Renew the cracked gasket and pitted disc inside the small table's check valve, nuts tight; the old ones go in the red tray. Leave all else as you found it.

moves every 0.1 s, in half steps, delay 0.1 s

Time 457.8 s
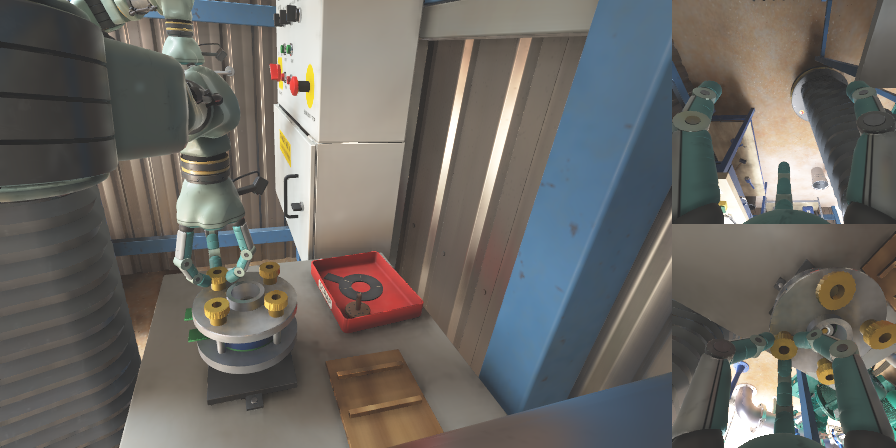C526 R460576361500600500528500404026t500479645i518510646m482511646e460506292 L408533487500600500571500429142t500582647i571459647m429459647e344483517

R496496501500658500500
R496496501500658500500
R496496501500658500500
R496496501500658500500i482491491m516488491e502514502
R496496501498658500500
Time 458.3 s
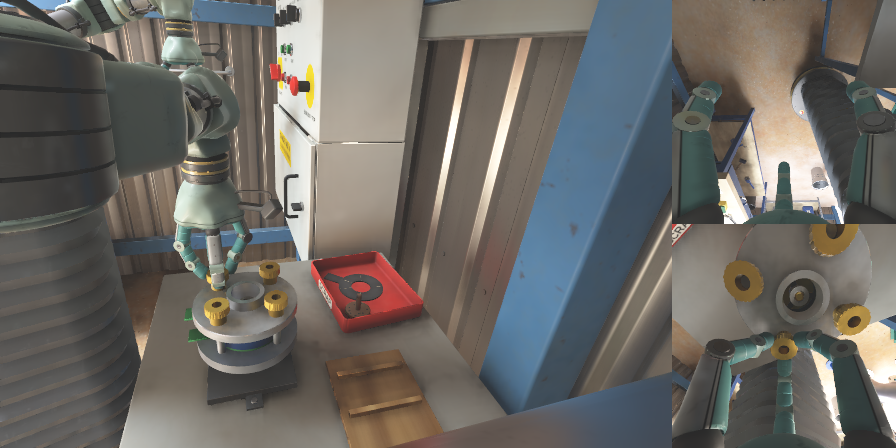C526 R460576361500600500427500431026t500479646i518510646m483511646e460509291 L408533487500600500571500429142t500582647i571459647m429459647e344483517

R498496500500658500500
R498496500500660500500
R498496500500660500500e501512504
R498496500500660500500
R498496500500658500500
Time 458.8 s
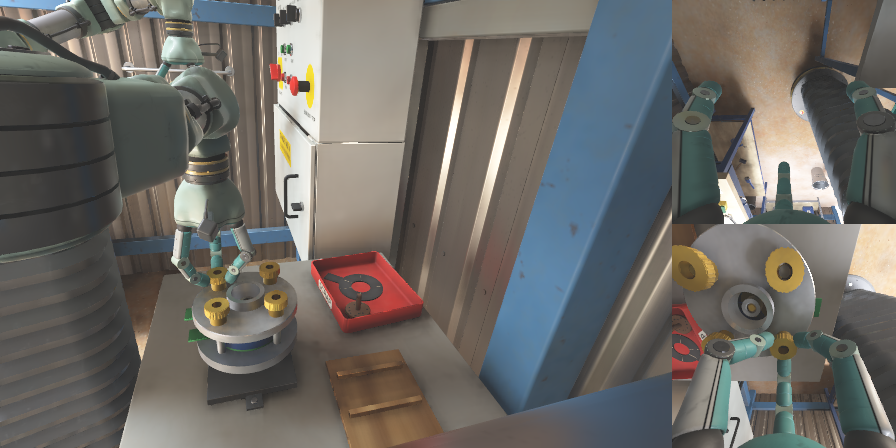C526 R460576361500600500406500533026t500478646i518510646m482511646e460512291 L408533487500600500571500429142t500582647i571459647m429459647e344483517

R498496500500658500500t500511496i484494493m513489493
R498496500500658500500t500512495i481495491m513486491
R498496500500652500500t500513495i480496491m513483491e503510503
R498496500500612500500t500513494i479498490m512482490
Ri479499491m511482491
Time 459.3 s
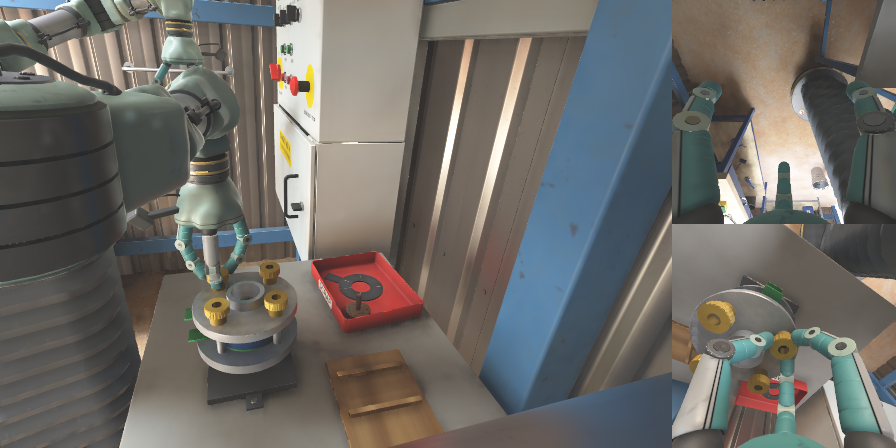C526 R460576361500600500485500599025t500479646i520506646m485514645e460515291 L408533487500600500571500429142t500582647i571459647m429459647e344483517

Ri478501491m510481491
R498496500500510500500i479503492m510479491
hold
Ri479504492m509477490
hold
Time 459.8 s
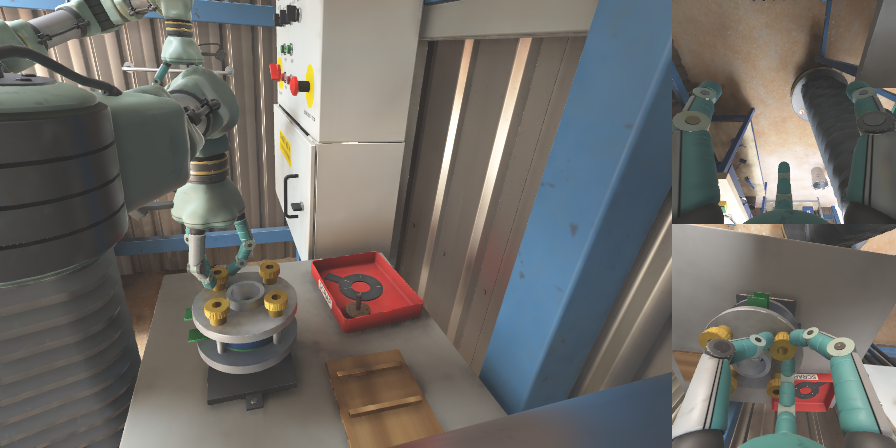C526 R460576361500600500513500599025t500479646i518505645m485515646e460515291 L408533487500600500571500429142t500582647i571459647m429459647e344483517

Ri480503492m510478490
Rt500506497i492499497m507492496
R500496498500500500500t500499500i501499500m501500500
R500496498500492500500t500499500i502500500m499501500
R500496498500478500500t500498500i502502500m497501500
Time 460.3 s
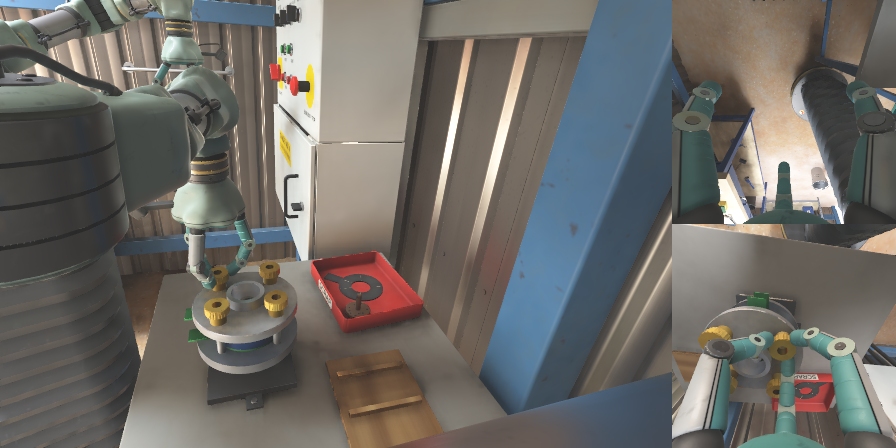C526 R460576361500600500513500599026t500478646i519505645m485515646e460515291 L408533487500600500571500429142t500582647i571459647m429459647e344483517

R500496498500448500500t500497500i502502500m496501500
R498496500500408500500
R498496500500378500500t500499500
R496496501500360500500
R498496498500354500500
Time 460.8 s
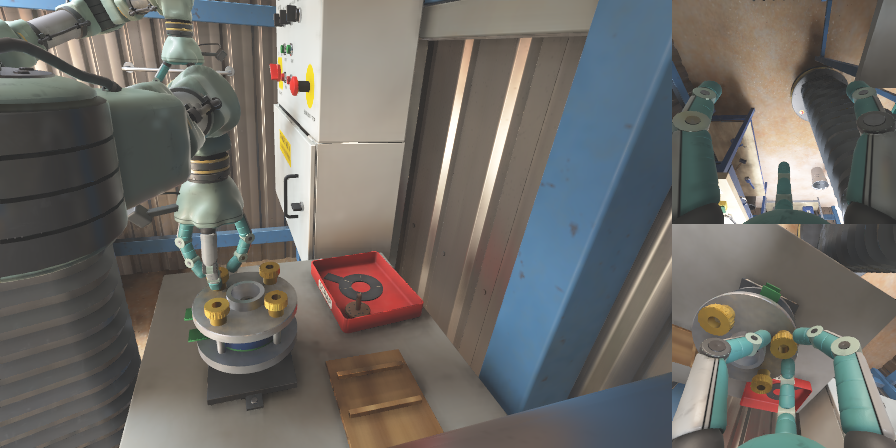C526 R460575361500600500471500596034t500474646i522507646m481517646e460514291 L408533487500600500571500429142t500582647i571459647m429459647e344483517

R498498498500350500500i501503500m499499500e503482503 Le504502499
R498498500502350500500t500499500i501504500m497498500
R498498500502350500500
R496496501500350500500i501503501m497498501
R496496499500350500500t500499501i501503501
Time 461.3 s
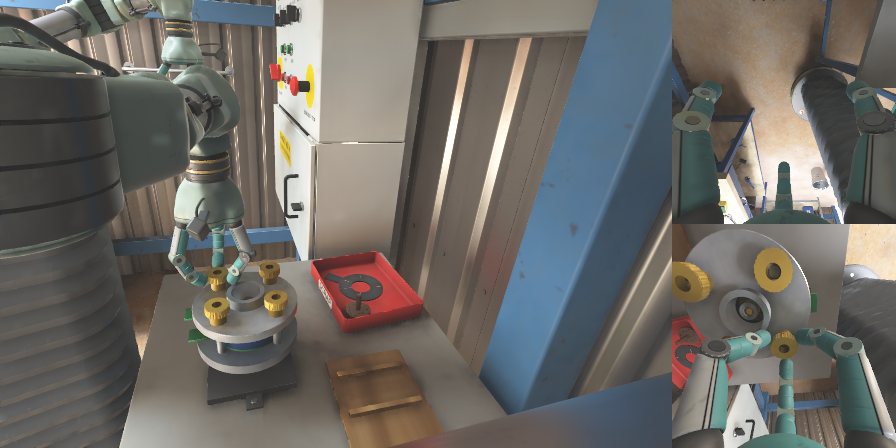C526 R460575361500600500403500525036t500474646i523511646m478515646e460511291 L408533487500600500571500429142t500582647i571459647m429459647e344483517

R498498498500350500500e503484503
R498500500502350500500
R498500500500378500500
R498500500500424498500
hold
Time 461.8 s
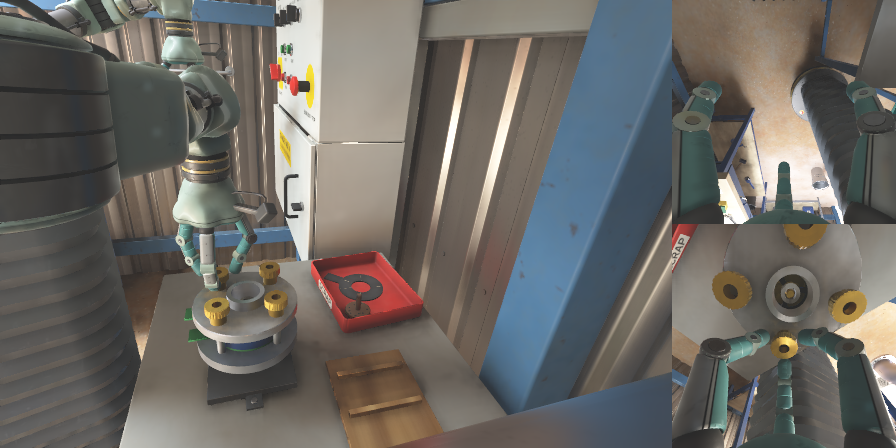C526 R460576361499600500427500431039t500473647i524513646m476514647e460508291 L408533487500600500571500429142t500582647i571459647m429459647e344483517

hold
R498496498500496500500
hold
hold
hold
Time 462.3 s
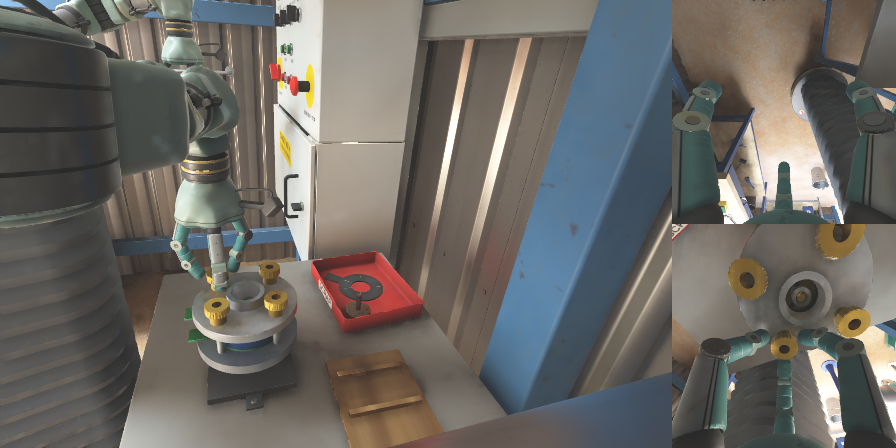C526 R460576361500600500439500421039t500473647i524513646m476514647e460508292 L408533487500600500571500429142t500582647i571459647m429459647e344483517

R498498500t500506500i496498500m505497500
R498498500500504500500
R498498500500514500500t500506500i496498500m505496500
R496498501500530500500t500502500i496498500m505497500
R496498499500556500500i496498500m501499499
R498498498500582500500t500505498i495497498m505496497
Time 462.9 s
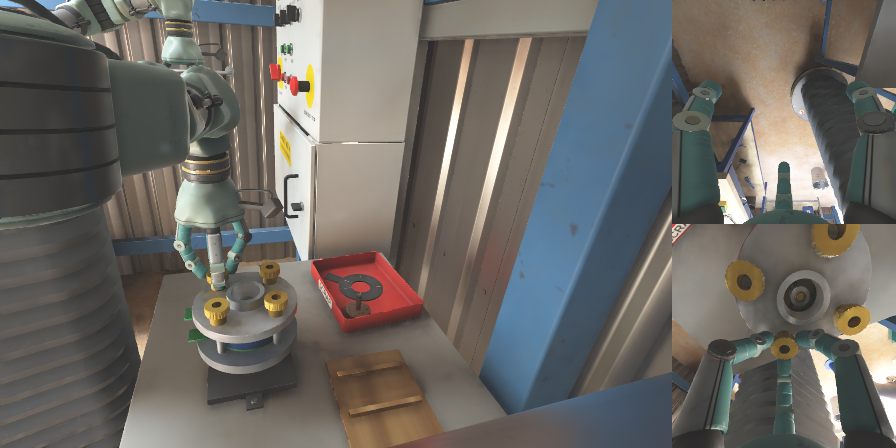C526 R460576361500600500434500425029t500478647i520512647m481512647e460508292 L408533487500600500571500429142t500582647i571459647m429459647e344483517

R498498498500598500500t500511495i488494494m511492494
R498498500500602500500t500513494i486494493m513491493
R498496498500576500500t500513494i485495493m513489493
Rt500514494i482497492m513485492
Rt500515493i479498491m513481490
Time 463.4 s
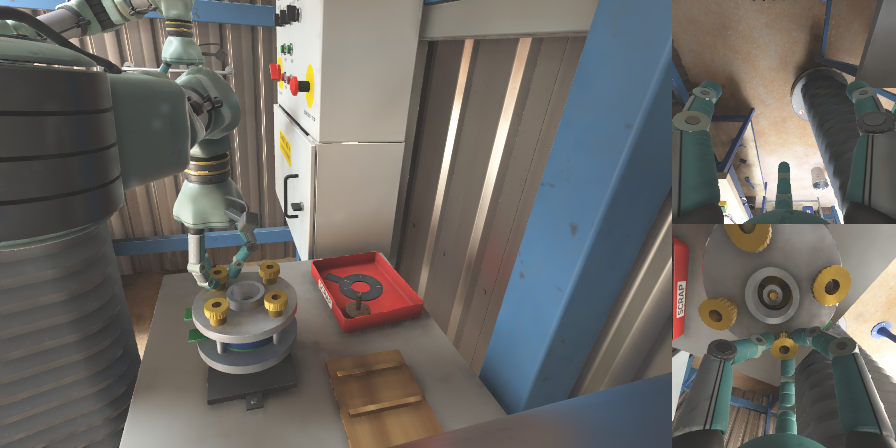C526 R460576361500600500403500474026t500479646i521506646m485515646e460511291 L408533487500600500571500429142t500582647i571459647m429459647e344483517

R496496501t500516493i478499491m513479490
Ri478500491m512479490
Ri477501491m512478490
hold
Rt500508497i489498496m508491496
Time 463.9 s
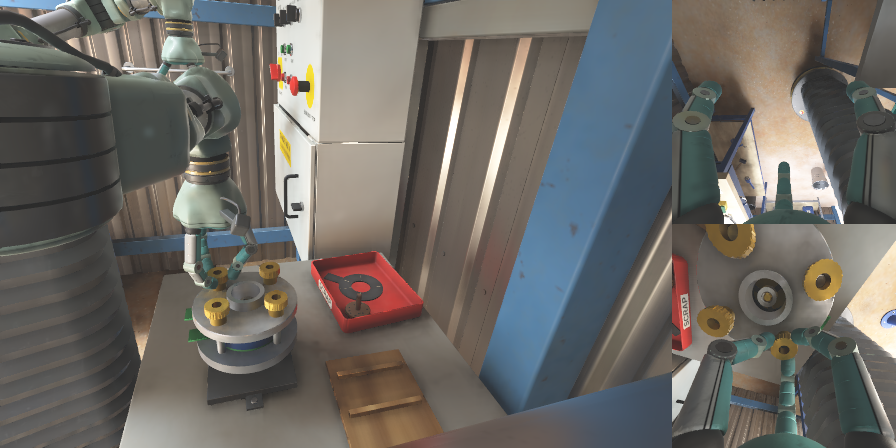C526 R460576361500600500402500481026t500480646i520506646m485515646e460511291 L408533487500600500571500429142t500582647i571459647m429459647e344483517

Rt500501500i501498500m501501500
Rt500499500i503498500m500503500
Rt500498500i503499500m498503500
Rt500497499i503500499m497502499
Rt500495500i504503500m494502500
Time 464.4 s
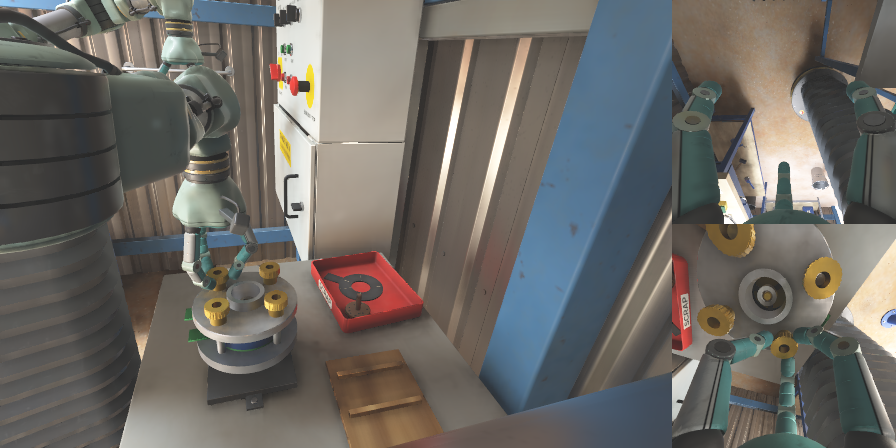C526 R460576361500600500402500482031t500477647i523507646m483516646e460511291 L408533487500600500571500429142t500582647i571459647m429459647e344483517

Ri503505500m494500500
Rt500497500i501505501m495499501
Ri499504500m497498500
hold
Rm499499500
R498496498i500501500
